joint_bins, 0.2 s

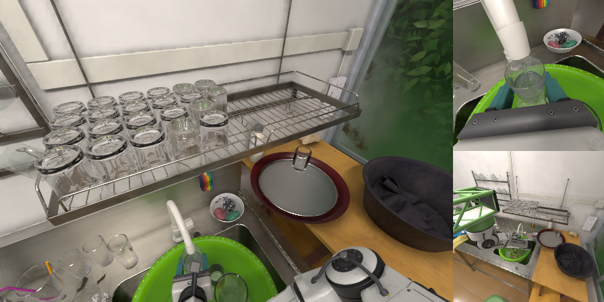R joints 26 50 -131 94 -19 -86 -61, 803 203 384, 87 -7 -48, -8 -100 0, 60. Torso joints 607. Base. Head -15 38. Camera 526 173 1011, 76 -21 -62, -26 -97 0

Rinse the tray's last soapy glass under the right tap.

128 128 128 128 128 128 128 136 128 128 128 128 128 128
